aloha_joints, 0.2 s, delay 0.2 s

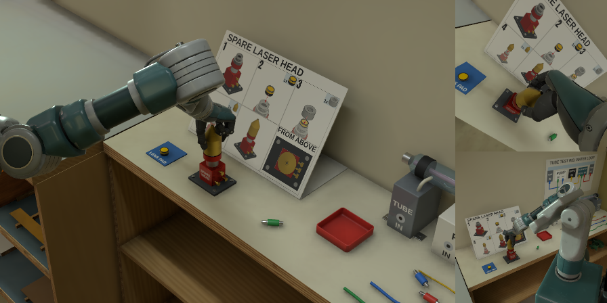R joints -31 123 1 111 58 -36 89, 512 -405 131, 0 0 -100, 90 -44 0, 39, tips 17 21 124, 24 75 125, 6 75 125, -10 40 63, -21 40 57. Torso joints 729. Base. Camera -966 -790 1222, 78 18 -59, 24 -97 1
[-0.542, 2.151, 0.011, 1.935, 1.006, -0.622, 1.551, 0.40, 0.017, 0.021, 0.124, 0.024, 0.075, 0.125, 0.006, 0.075, 0.125, -0.010, 0.040, 0.063, -0.021, 0.040, 0.057, 0.729, 0.000, 0.000, 0.000]

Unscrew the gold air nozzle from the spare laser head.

[-0.577, 2.434, -0.302, 1.827, 1.288, 0.097, 1.053, 0.25, 0.018, 0.060, 0.109, 0.021, 0.052, 0.119, 0.006, 0.053, 0.117, -0.010, 0.040, 0.059, -0.021, 0.040, 0.055, 0.729, 0.000, 0.000, -0.001]
